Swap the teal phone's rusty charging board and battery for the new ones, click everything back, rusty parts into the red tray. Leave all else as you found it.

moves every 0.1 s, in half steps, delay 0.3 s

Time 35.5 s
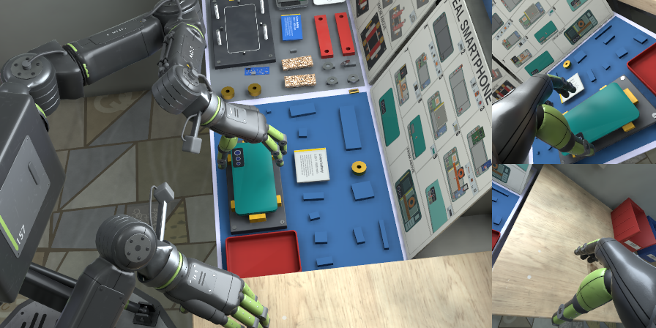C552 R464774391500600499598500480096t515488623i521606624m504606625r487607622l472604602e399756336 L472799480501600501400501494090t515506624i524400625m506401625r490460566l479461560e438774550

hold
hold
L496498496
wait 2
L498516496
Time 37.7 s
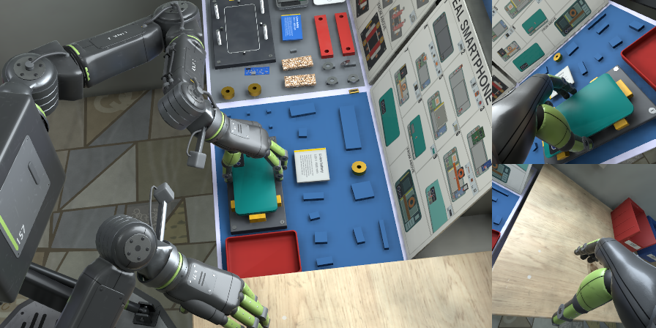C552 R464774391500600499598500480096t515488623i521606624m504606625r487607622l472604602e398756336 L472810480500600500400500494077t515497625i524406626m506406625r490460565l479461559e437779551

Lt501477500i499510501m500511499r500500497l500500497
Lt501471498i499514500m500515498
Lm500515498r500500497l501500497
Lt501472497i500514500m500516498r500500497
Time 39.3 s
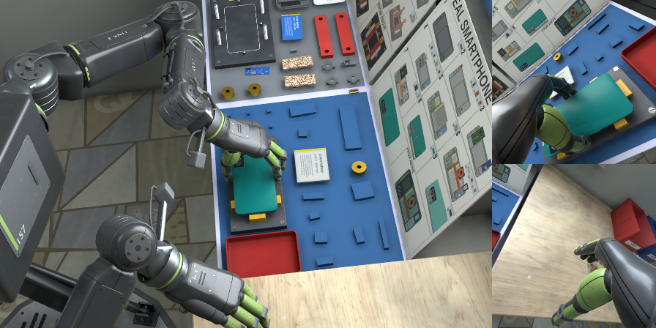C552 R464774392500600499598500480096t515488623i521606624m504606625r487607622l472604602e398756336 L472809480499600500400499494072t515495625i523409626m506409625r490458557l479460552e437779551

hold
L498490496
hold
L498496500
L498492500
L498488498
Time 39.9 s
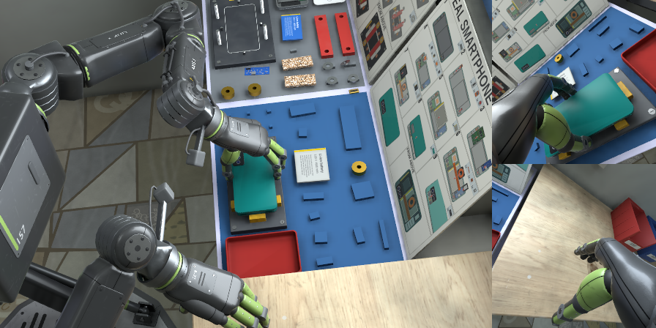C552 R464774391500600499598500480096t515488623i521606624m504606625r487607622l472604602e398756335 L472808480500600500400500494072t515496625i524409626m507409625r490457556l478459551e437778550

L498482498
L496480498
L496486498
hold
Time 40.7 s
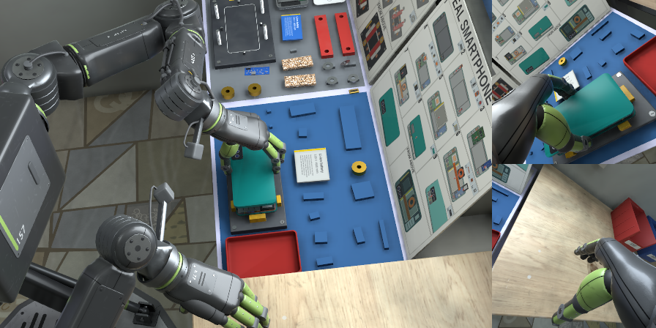C552 R464774391500600499598500480096t515488623i521606624m504606625r487607622l472604602e398756336 L472804480500600500400500494072t515496625i524409626m507409625r490457556l478459551e438776550

L554488540
L568490549t503471497
L576492553
L577494555e483492521
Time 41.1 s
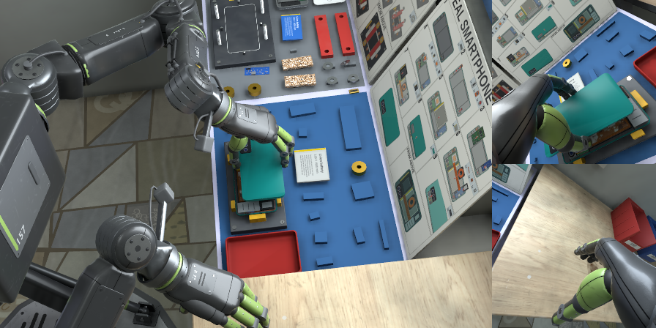C552 R464774391500600499598500480096t515488623i521606624m504606625r487607622l472604602e398756336 L477802484499600500400499494072t515496625i524409626m507409625r490457556l478459551e437776552

L577498555e485496519
L577502555500498498500e490502510
L579506556e496502504
L576510553t500472497
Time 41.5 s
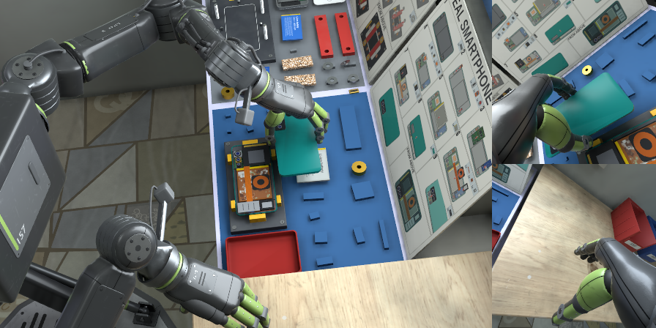C552 R464774392500600499598500480096t515488623i521606624m504606625r487607622l472604602e398756336 L495801496499600500400499494072t517495625i524409626m507409625r490457556l478459551e433775556

L562528545
L548546534
L529552519
L510548506
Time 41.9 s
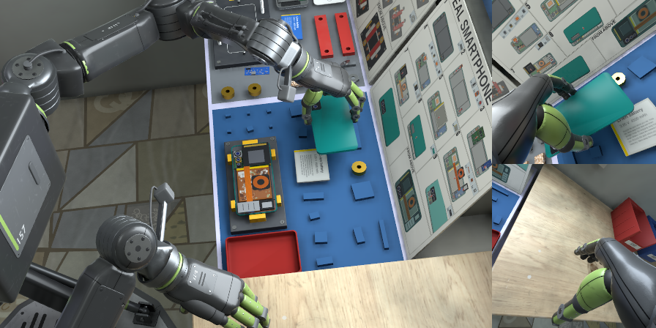C552 R464774391500600499598500480096t515488623i521606624m504606625r487607622l472604602e398756335 L512803508499600500400499493072t516496625i524409626m507409625r490457556l478459551e433774556

L500532500
L498516498
hold
hold
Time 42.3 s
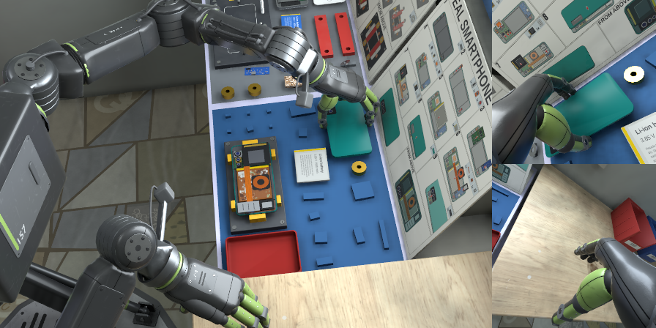C552 R464774391500600499598500480096t515488623i521606624m504606625r487607622l472604602e398756335 L518814512499600500400499493072t516496625i524409626m507409625r490457556l478459551e433778556

hold
Lt500485500i500507501m500508500
Lt500499500i500500501m500500501
Lt500502500i500498500m500498500
Lt500504500i500496500m500496500
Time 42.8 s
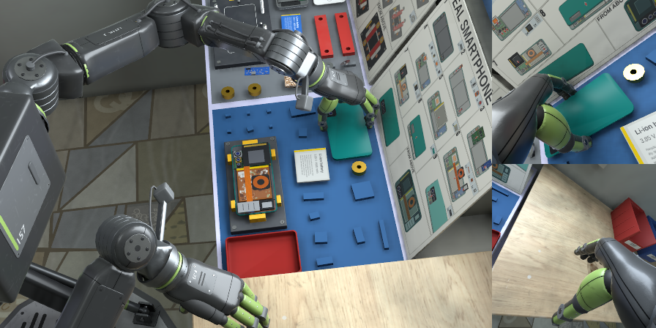C552 R464774391500600499598500480096t515488623i521606624m504606625r487607622l472604602e398756335 L518815512500600500400500493072t516496625i524409626m506409625r490457556l478459551e433779556

Lt500505500i500494499m500494500r500501502l500501501
Lt499505500i500497499m500494500r500504504l501502505
Lt499502500i500500499m500495500r500501505l500501504
Li500501500m500496500r500501503l500501503
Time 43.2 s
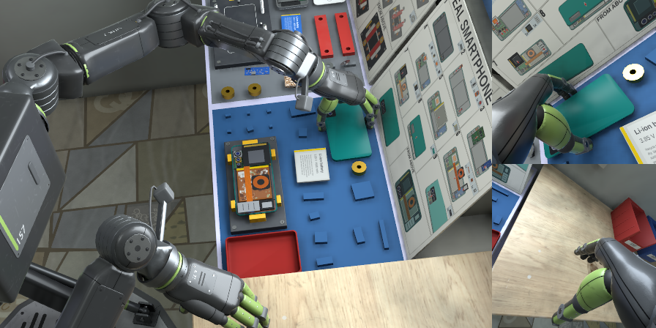C552 R464774391500600499598500480096t515488623i521606624m504606625r487607622l472604602e398756335 L518815512500600500400500493079t516500624i524405626m506407625r490457556l478459551e433779556

Lt500499500r500499504l500500503
Lm500498501
L498498498r500499503l501499503
L498494498r500500502l501500502
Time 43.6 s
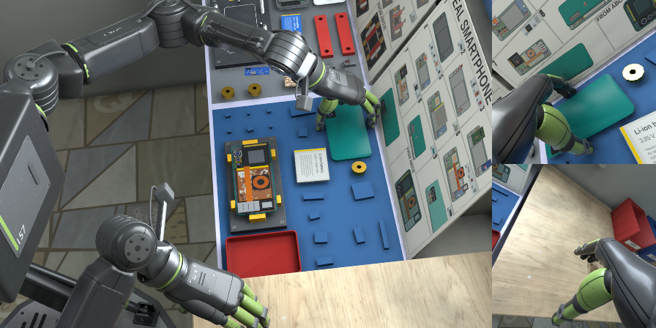C552 R464774391500600499598500480096t515488623i521606624m504606625r487607622l472604602e398756335 L518815512500600500400500493085t515503624i524404625m506402625r490459561l478461555e433779556

L498490498
L498484498m500502500r500501501
L494474498r500501501
L492466498l500500501
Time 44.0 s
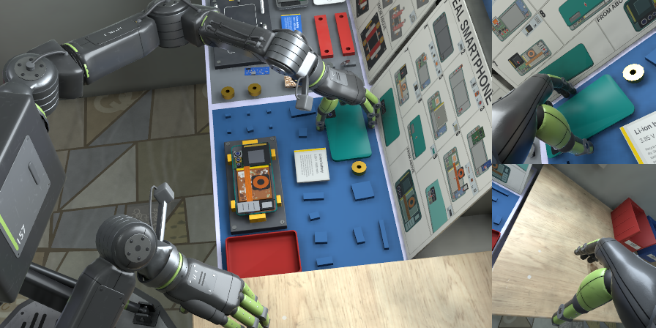C552 R464774391499600499598500480096t515488623i521606624m504606625r487607622l472604602e398756336 L518814512500600500400500493085t515503624i524404625m506401626r490458565l479460559e433779556

L484462497m500501500
L474460497
L472462497
L476470497
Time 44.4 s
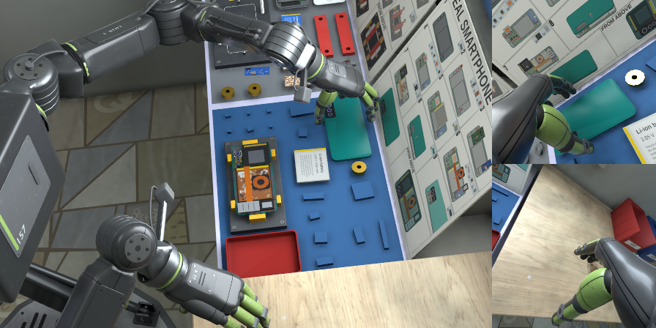C552 R464774391500600499598500480096t515488623i521606624m504606625r487607622l472604602e398756335 L517808512500600500400500493084t515503624i524404625m506403626r490459566l479461559e433777556

L482482497
hold
hold
hold
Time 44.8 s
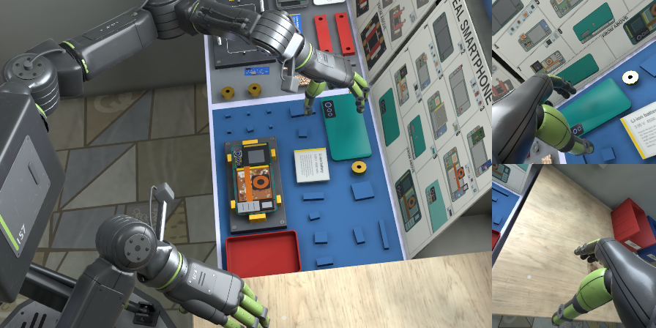C552 R464774391500600499598500480096t515488623i521606624m504606625r487607622l472604602e398756335 L512801512500600500400500493084t515503624i524404625m506403626r490460566l479461560e432775558

Li500499500m500501500
Lt500502500i498497500m499516497
Lt500506499i495494499m499540482
Lt500508499i493493499m499545464
Lt500507499i494494499m501532455
Li498497499m500513473
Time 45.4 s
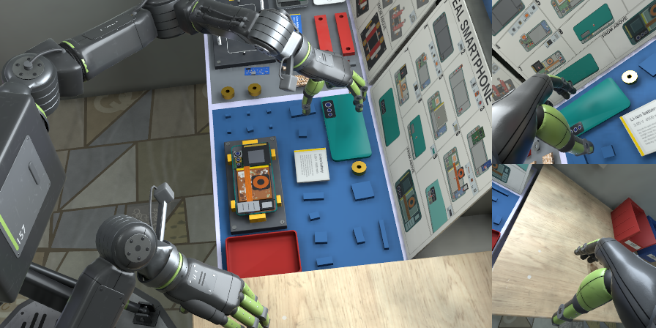C552 R464774391500600499598500480096t515488623i521606624m504606625r487607622l472604602e398756335 L512801512500600500400500493083t515503624i523402625m506408625r490460566l479461560e432775558

Li498500500m501503491
Lm501501495
hold
L490498494t500489501i500512501
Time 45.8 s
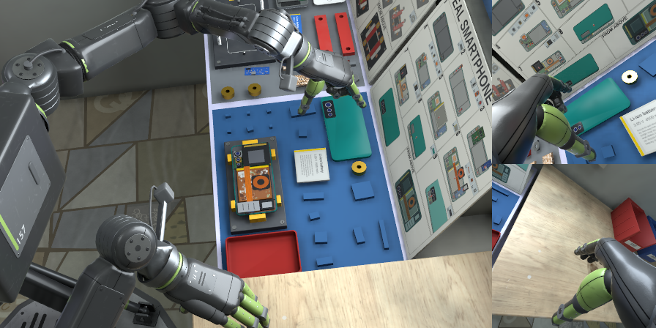C552 R464774391500600499598500480096t515488623i521606624m504606625r487607622l472604602e398756335 L512801512500600500400500493071t515512623i516395624m506456579r490460566l479461560e432775558

L476496491i500512501m500500499e489496513
L465494488t500488500i500512498e485496517
L461494486t500490496i500512488e485498517
L461496486t500488489i500512485
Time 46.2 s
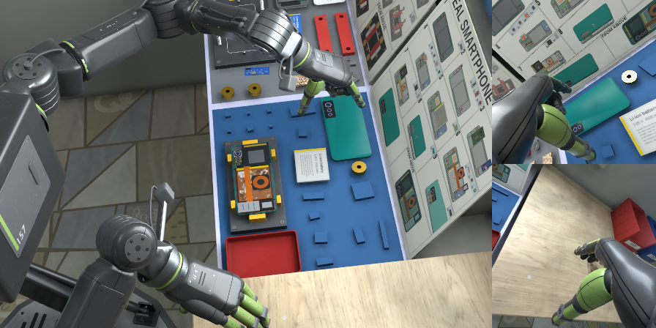C552 R464774391500600499598500480096t515488623i521606624m504606625r487607622l472604602e398756335 L511801511500600500400500493066t515509624i515399625m507457575r490460566l479461560e432775558

L463494488t500490485i500504492
L463496486t500497492i500501495
L461496486t500499499i501502498
L461496486t500496501i501506497m500500498r500500499l500500498
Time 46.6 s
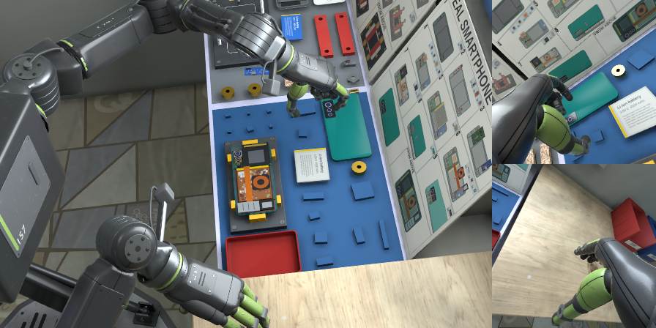C552 R464774391500600499598500480096t515488623i521606624m504606625r487607622l472604602e398756335 L503800509500600500400500493039t515492620i515419614m506457574r490460566l479461560e429773561

L463498486t500498497i500500499m500499500r500500501l500501500
L463500486i499498500m500500501r500500501
L461500486
L461502486
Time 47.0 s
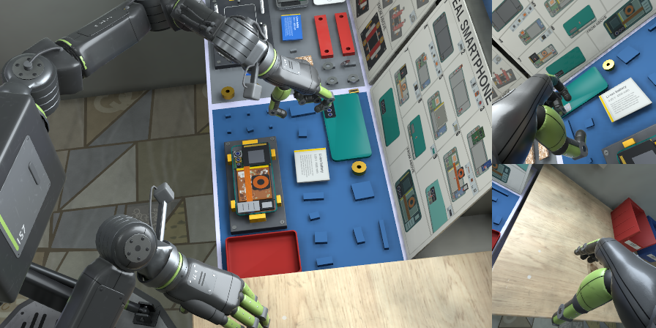C552 R464774391500600499598500480096t515488623i521606624m504606625r487607622l472604602e398756335 L495799506500600500400500493032t515487612i516422609m506457574r490460565l478461559e427773563

L463504486
L463504486500502500500
L463502486
L463504486
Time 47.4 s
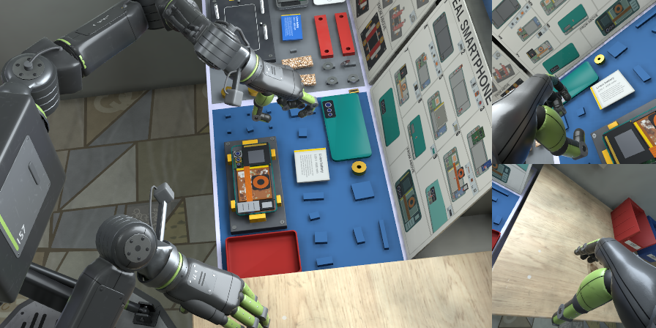C552 R464774391500600499598500480096t515488623i521606624m504606625r487607622l472604602e398756336 L488800504500600500400500493032t515486609i515420609m506457575r490460566l478462560e426773564

L463508486
L467516487
L473524489
L482530493
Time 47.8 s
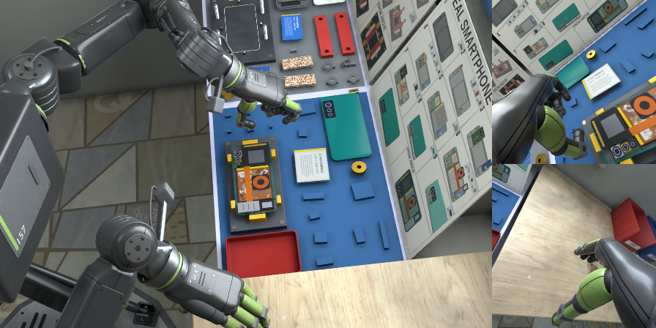C552 R464774391499600499598500480096t515488623i521606624m504606625r487607622l472604602e398756336 L480801501500600500400500494032t515486609i515420609m506457575r490460566l478462560e424774565

L488532495
L492524496
hold
hold
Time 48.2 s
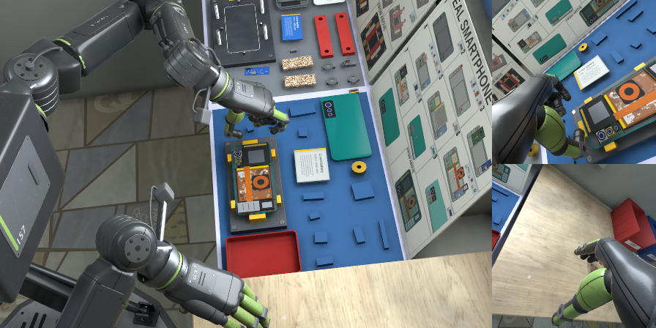C552 R464774391500600499598500480096t515488623i521606624m504606625r487607622l472604602e398756336 L474806499500600500400500494032t515486609i515420609m506457575r490460566l478462560e423775566

hold
L496510496
L494518496
L496518498
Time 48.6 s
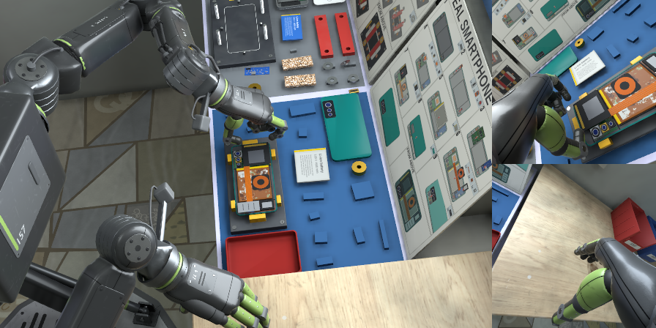C552 R464774391500600499598500480096t515488623i521606624m504606625r487607622l472604602e398756336 L474809499500600500400500494032t515486609i515420609m506457575r490460566l478462560e422776567

L498514498
L498508498
hold
hold
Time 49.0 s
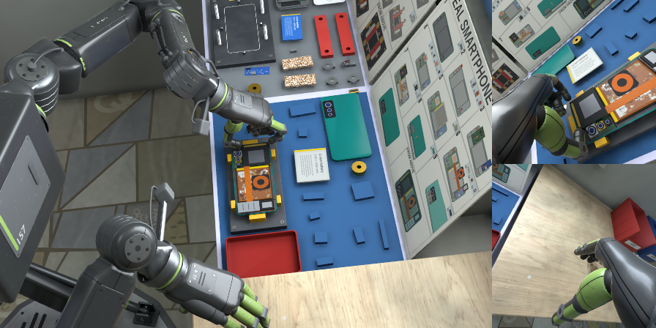C552 R464774391500600499598500480096t515488623i521606624m504606625r487607622l472604602e398756336 L473812499500600500400500494032t515486609i515420609m506457575r490460566l478462560e422777567

Lt501495498i501505498
L498502498
Lt501500500i500499500
Lt500498501i500503500m500500499r500500499l501499499
Lt500496500i501506499m500500497r500500497l501499498
Lt500496500i501504499l501500497
Li501505499m500500497r500500497l500500497
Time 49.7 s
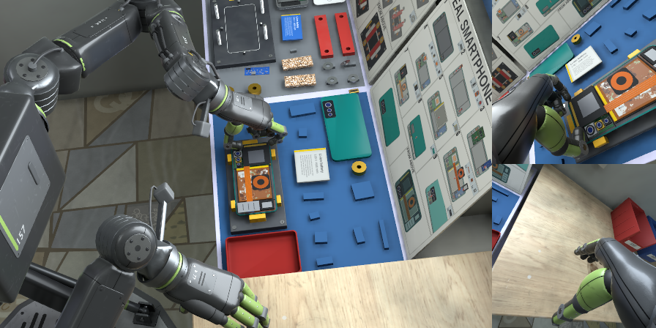C552 R464774391500600499598500480096t515488623i521606624m504606625r487607622l472604602e398756336 L473813499500600500400500494031t516484608i516421609m506457575r490460566l478462560e421778567

L498498496t500495500m500500497r500500497
Li501506498m500500497r500500497l500500498
Lt500494499i501507498m500500497r500500497l501499498
Lt500497499i500504499m500500497r500500497l501499498
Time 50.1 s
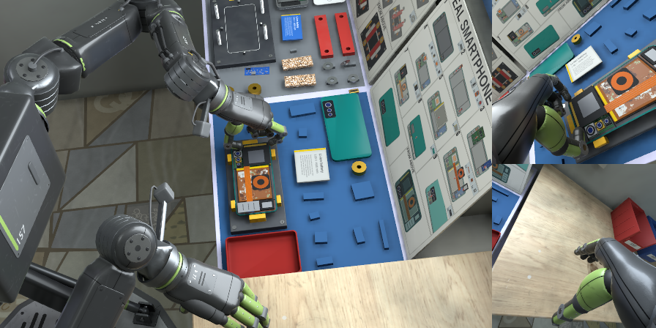C552 R464774391500600499598500480096t515488623i521606624m504606625r487607622l472604602e398756336 L473813499500600500400500494030t516484608i516421609m506457571r490460563l479461556e421778567

L498500498
Li500501500m500499499r500498499l500499499
Lt501495499i501504499
hold
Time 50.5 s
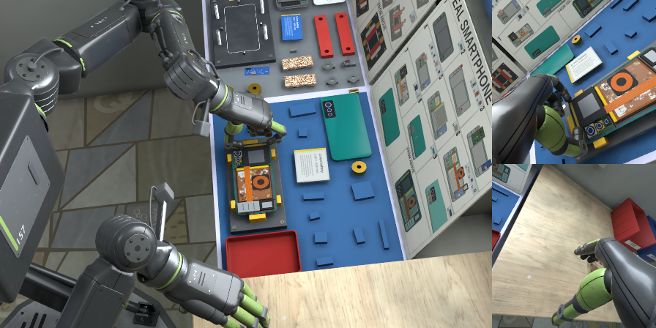C552 R464774391500600499598500480096t515488623i521606624m504606625r487607622l472604602e398756336 L473812499500600500400500494028t515483607i516424608m507457567r490460560l479460554e422778567

hold
L498500498
L498498498
L498496498m500500501r499501501l500501501
hold
L498494498t500494498i500506498m500500499
L498490498t501493498m500500498r500499499l500499499e492490506
L498488498e494488504
L498488498t501493498i501507498m500500498r500499498l500499498
L496486498
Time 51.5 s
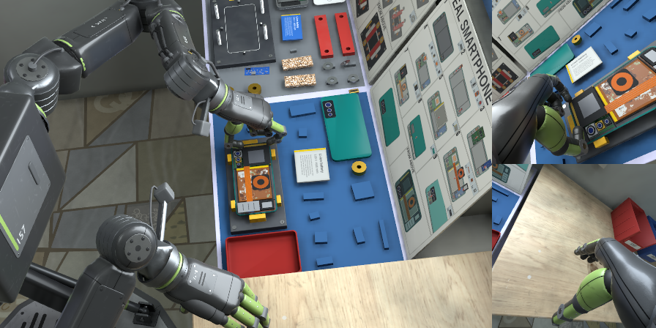C552 R464774391499600499598500480096t515488623i521606624m504606625r487607622l472604602e398756336 L473812499500600500400500494027t516482607i516424608m506456567r490459560l478460554e422777567

L498486498m500499498r500499498
L498492496
hold
hold
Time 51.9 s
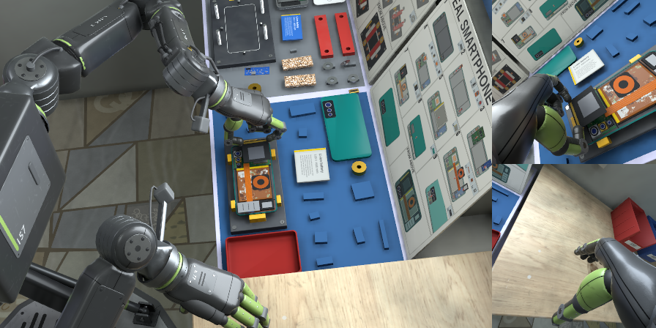C552 R464774391500600499598500480096t515488623i521606624m504606625r487607622l472604602e398756336 L473810499500600500400500494027t516482607i516424608m507456565r490458558l478459552e422776567

hold
L518498505
L543494512
L563492517
L577492523
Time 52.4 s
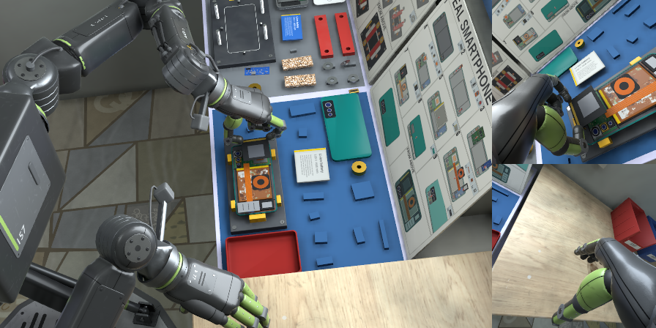C552 R464774391500600499598500480096t515488623i521606624m504606625r487607622l472604602e398756336 L473808499500600500400500494027t517482607i516424608m507455563r490457557l478459552e422775567

L585492526500502498500
L587494526
L587500526500502498500
L587508526
